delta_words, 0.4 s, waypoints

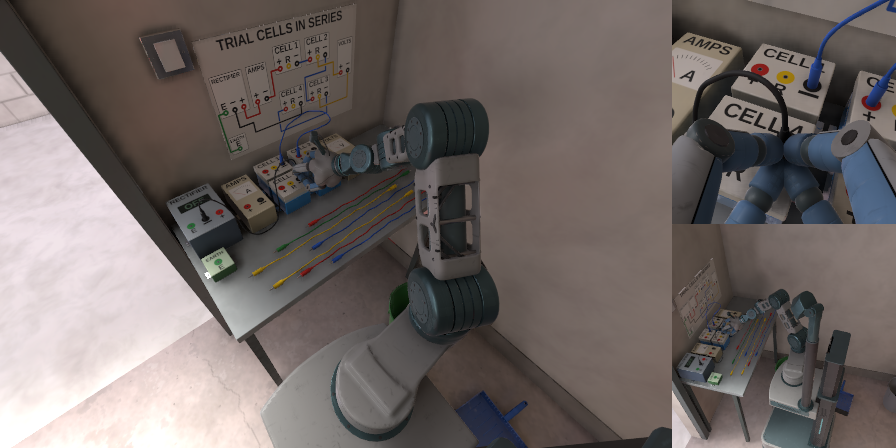R -104 581 689, -70 55 46, 71 55 44, 2, tips 0 -13 155, 13 0 156, 0 8 154, -8 0 154. Base. Head -34 50. Camera 695, 0 77 64, 100 0 0

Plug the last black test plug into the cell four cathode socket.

R right 4 down 2 near 2 tipnear 4 cw 1 tipright 6 close 2t500533474i454500453m500458456r542500457 B500500500
